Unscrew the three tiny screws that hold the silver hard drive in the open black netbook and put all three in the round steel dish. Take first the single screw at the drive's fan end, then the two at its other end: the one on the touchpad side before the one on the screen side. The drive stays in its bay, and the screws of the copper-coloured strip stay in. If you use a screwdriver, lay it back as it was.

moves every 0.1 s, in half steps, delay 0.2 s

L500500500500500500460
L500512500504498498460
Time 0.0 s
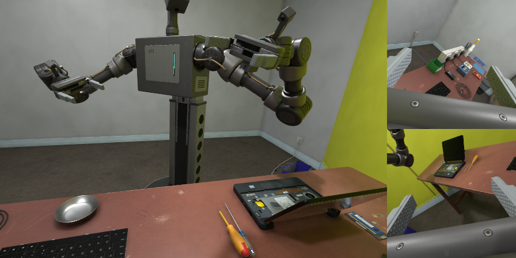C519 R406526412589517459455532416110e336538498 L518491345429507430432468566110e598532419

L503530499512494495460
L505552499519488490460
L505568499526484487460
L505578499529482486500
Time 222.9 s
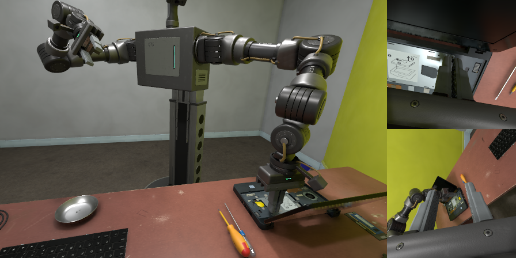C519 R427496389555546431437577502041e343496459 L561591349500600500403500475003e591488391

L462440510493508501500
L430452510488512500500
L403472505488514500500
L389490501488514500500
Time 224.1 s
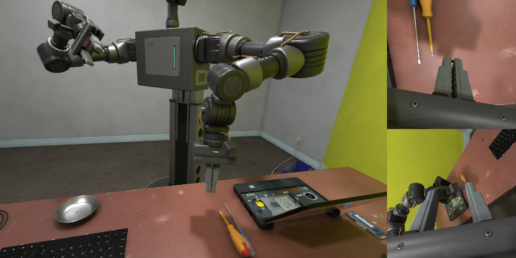C519 R427496389555547431437577502041e343496459 L514580352497598479400496498003e571489376

L384498501486514501500
L383500500486514501500e393510469
L383500500486514501500e390506474
L383498500486516501500
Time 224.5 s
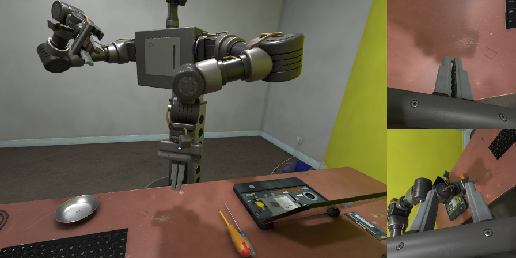C519 R427496389555547431437577502041e343496459 L490580352493595471401496510003e552492368

L383498500486516501500
L383498500486516501500
L384498501486514501500
L383498500486514501500
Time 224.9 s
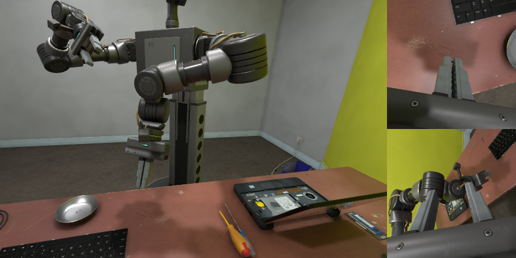C519 R427496389555547431437577502041e343496459 L466580352489592463402497521003e529494364

L381498499486516501500
L386502497486516504500
L410524492487514502500e430514518
L441546487490510501500
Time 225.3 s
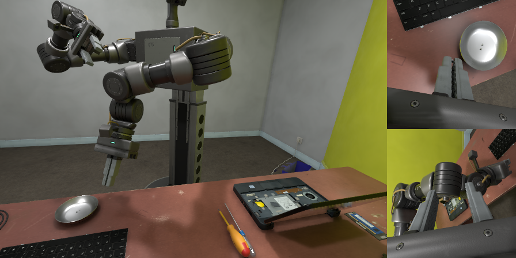C519 R427496389555547431437577502041e343496459 L443579352485588455405499531003e508496366

L469556485493506501500
L487550486496504502500
L499530490
hold
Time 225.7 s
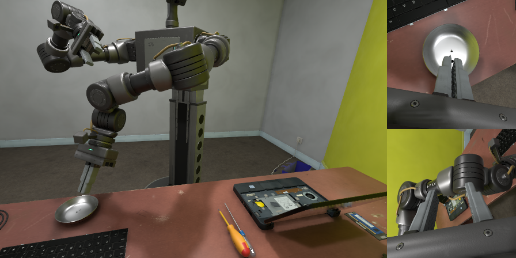C519 R427496389555546431437577502041e343496459 L429587350481585451407501538003e497500370

hold
hold
hold
L500502500
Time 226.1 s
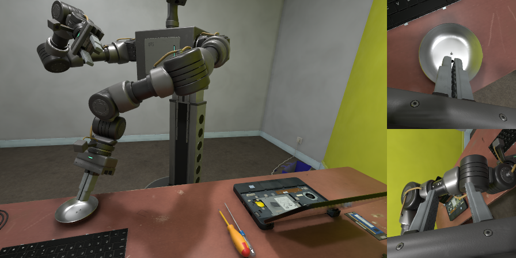C519 R427495389555546431437577502041e343496459 L428590349479584450408500539003e497503370

L502506501
L501512503
L502514501
L500512500
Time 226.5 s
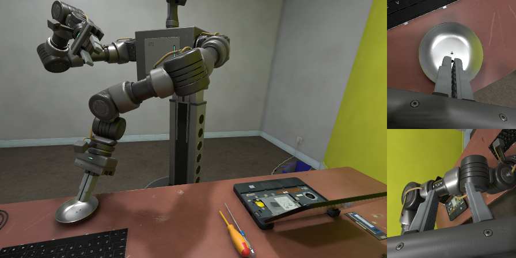C519 R427496389555546431437577502041e343496459 L428591349479584450408500539003e497503370

L500512500
L500512500
L500510500
L500506500
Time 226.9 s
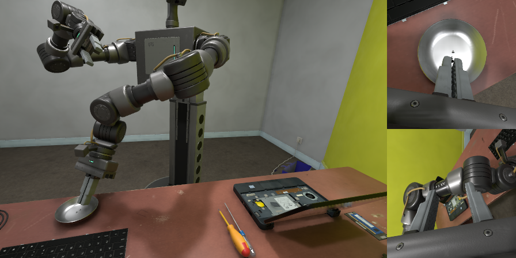C519 R427496389555546431437577502041e343496459 L429594349479584450408500539003e497505370

L499506502
hold
L500504500
L500504500
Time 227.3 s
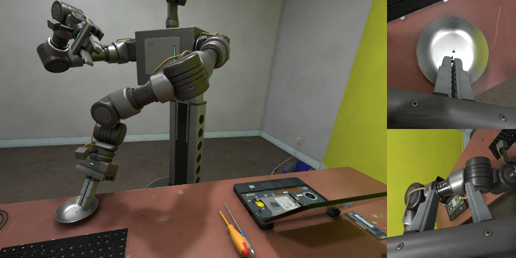C519 R427496389555546431437577502041e343496459 L428596349479584450408500539003e497506371

L500506500
L500500500
hold
hold
hold
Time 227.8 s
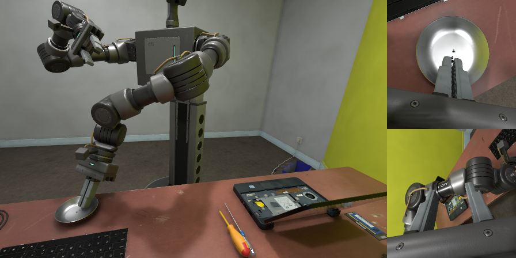C519 R427495389555546431437577502041e343496459 L428596349479584450408500539003e497506371

hold
hold
L502500501500500500510
hold
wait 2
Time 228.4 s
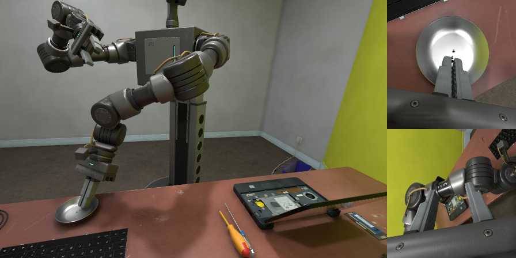C519 R427496389555546431437577502041e343496459 L428596349479584450408500539007e497506371

hold
hold
L500478504500500500519
L502454508
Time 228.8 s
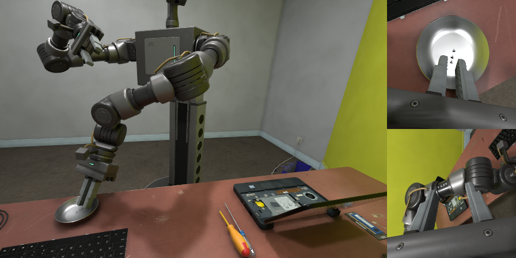C519 R427496389555546431437577502041e343496459 L429596349479584450408500539013e497506371

L505432515
L510422519
L510416527
L512414532e492434491
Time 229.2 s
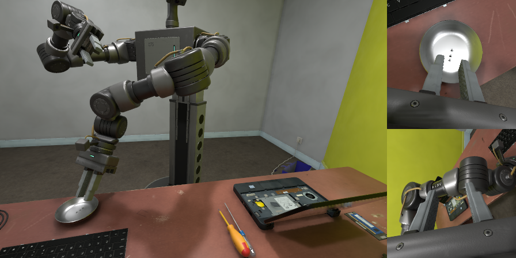C519 R427496389555546431437577502041e343496459 L429588350479584450408500539030e498502369

L512414535e480412495
L513420533e482412495
L513430530
L511446525e496466500
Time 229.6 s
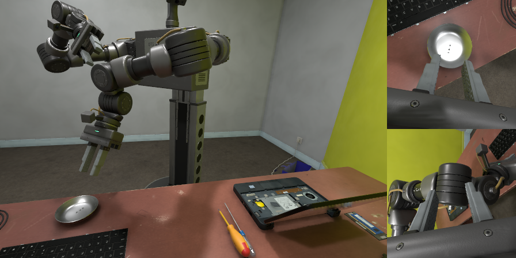C519 R427496389555546431437577502041e343496459 L432571356479584450408500539032e498489367

L506468513e498484499
L502488504e499496502
Le498498499
hold
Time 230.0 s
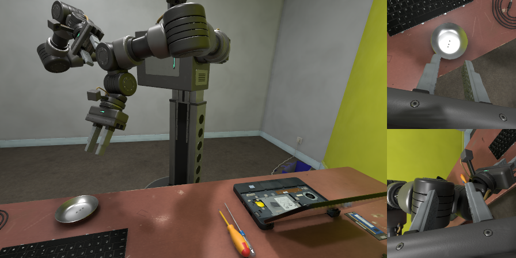C519 R427496389555546431437577502041e343496459 L434560361479584450408500539032e497480367

hold
hold
hold
hold
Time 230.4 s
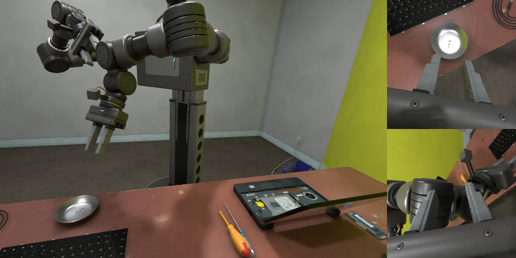C519 R427496389555546431437577502041e343496459 L434560361479584450408500539032e496480367

hold
hold
hold
hold
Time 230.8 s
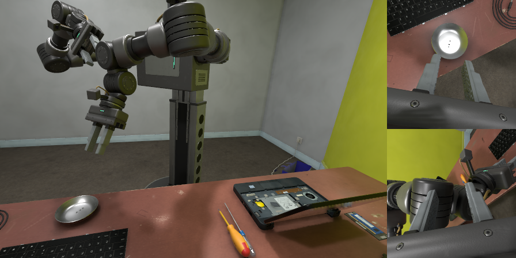C519 R427496389555546431437577502041e343496459 L434560361479584450408500539032e496480367

hold
hold
hold
hold
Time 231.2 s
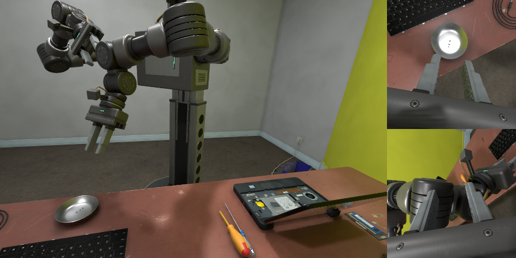C519 R427496389555546431437577502041e343496459 L434560361479584450408500539032e496480367

done
